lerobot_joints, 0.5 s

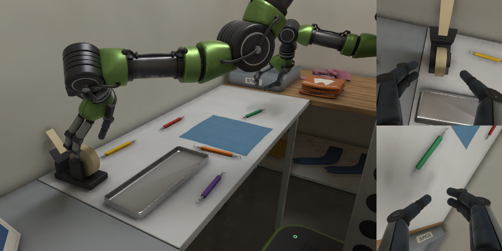R joints -17 -23 122 -15 -100 -21, 394 -157 110, 58 17 -80, 59 60 55, 30, tips 0 -24 146, 12 23 147, -12 23 147. L joints 57 28 64 43 -106 44, 482 630 121, 36 7 -93, 20 -98 0, 81, tips 0 50 145, 12 -48 146, -12 -48 146. Torso joints 727. Base. Camera -139 1041 470, 56 -73 -39, -79 -61 1
{"right_j1.pos": -16.6, "right_j2.pos": -22.6, "right_j3.pos": 122.1, "right_j4.pos": -15.4, "right_j5.pos": -99.8, "right_j6.pos": -21.2, "right_grip.pos": 24, "right_thumb_x.pos": 0.0, "right_thumb_y.pos": -24.1, "right_thumb_z.pos": 145.6, "right_index_x.pos": 11.5, "right_index_y.pos": 22.8, "right_index_z.pos": 146.6, "right_middle_x.pos": -11.5, "right_middle_y.pos": 22.8, "right_middle_z.pos": 146.6, "left_j1.pos": 56.5, "left_j2.pos": 28.1, "left_j3.pos": 63.8, "left_j4.pos": 43.2, "left_j5.pos": -106.1, "left_j6.pos": 44.0, "left_grip.pos": 64, "left_thumb_x.pos": 0.0, "left_thumb_y.pos": 49.6, "left_thumb_z.pos": 144.9, "left_index_x.pos": 11.5, "left_index_y.pos": -48.1, "left_index_z.pos": 146.5, "left_middle_x.pos": -11.5, "left_middle_y.pos": -48.1, "left_middle_z.pos": 146.5, "t1.pos": 727.3, "forward.pos": 0.0, "left.pos": 0.0, "turn_left.pos": 0.0}

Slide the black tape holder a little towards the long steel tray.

{"right_j1.pos": -26.7, "right_j2.pos": -21.6, "right_j3.pos": 118.6, "right_j4.pos": -34.3, "right_j5.pos": -91.4, "right_j6.pos": -53.9, "right_grip.pos": 24, "right_thumb_x.pos": 0.0, "right_thumb_y.pos": -23.8, "right_thumb_z.pos": 145.7, "right_index_x.pos": 11.5, "right_index_y.pos": 22.6, "right_index_z.pos": 147.0, "right_middle_x.pos": -11.5, "right_middle_y.pos": 22.6, "right_middle_z.pos": 147.0, "left_j1.pos": 56.5, "left_j2.pos": 27.9, "left_j3.pos": 64.0, "left_j4.pos": 43.1, "left_j5.pos": -106.0, "left_j6.pos": 44.0, "left_grip.pos": 64, "left_thumb_x.pos": 0.0, "left_thumb_y.pos": 49.7, "left_thumb_z.pos": 144.9, "left_index_x.pos": 11.5, "left_index_y.pos": -48.2, "left_index_z.pos": 146.4, "left_middle_x.pos": -11.5, "left_middle_y.pos": -48.2, "left_middle_z.pos": 146.4, "t1.pos": 727.3, "forward.pos": 0.1, "left.pos": -0.1, "turn_left.pos": 0.0}
